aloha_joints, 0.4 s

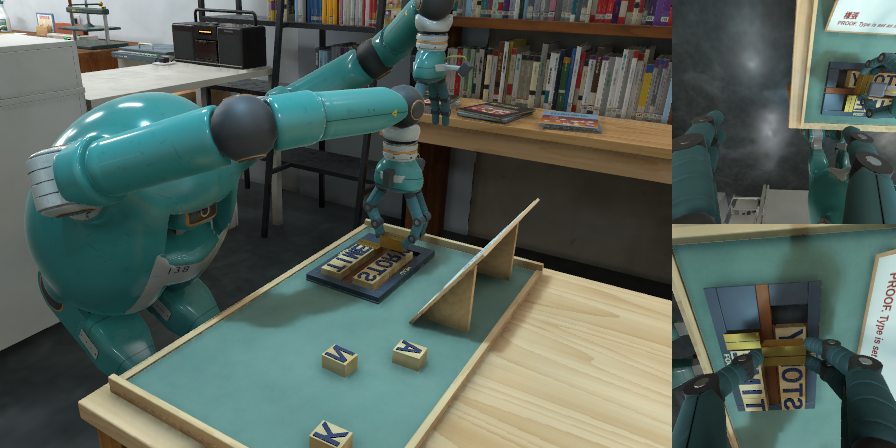R joints 149 19 -90 64 114 -88 75, 506 149 812, 0 -1 -100, 100 0 0, 42, tips 0 -30 145, 12 29 146, -12 29 146. L joints 160 94 -88 98 -63 115 -48, 464 340 974, 0 0 -100, 0 -100 0, 126, tips 0 75 145, 12 -74 147, -12 -74 147. Torso joints 228. Base. Camera 953 -725 1242, -51 77 -39, 83 56 1
[2.799, 1.643, -1.544, 1.709, -1.103, 2.007, -0.841, 1.00, 0.000, 0.075, 0.145, 0.012, -0.074, 0.147, -0.012, -0.074, 0.147, 2.599, 0.324, -1.566, 1.113, 1.998, -1.535, 1.310, 0.34, 0.000, -0.030, 0.145, 0.012, 0.029, 0.146, -0.012, 0.029, 0.146, 0.228, 0.000, 0.000, 0.000]

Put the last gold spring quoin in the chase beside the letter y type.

[2.798, 1.644, -1.544, 1.710, -1.102, 2.005, -0.841, 1.00, 0.000, 0.075, 0.145, 0.012, -0.074, 0.147, -0.012, -0.074, 0.147, 2.605, 0.176, -1.582, 0.879, 2.008, -1.555, 1.227, 0.22, 0.000, -0.011, 0.140, 0.012, 0.013, 0.142, -0.012, 0.013, 0.142, 0.229, 0.000, 0.000, 0.000]
